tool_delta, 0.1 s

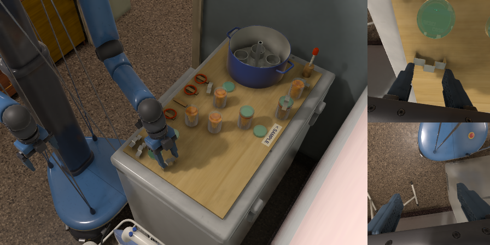R -490 1047 596, 0 100 0, 59 0 81, 94. L -65 1088 607, 22 95 -24, 74 0 67, 50. Base. Camera 2000, -1 82 57, 100 1 0

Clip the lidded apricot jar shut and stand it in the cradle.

R500500500 L504500510500500500486 B500500500
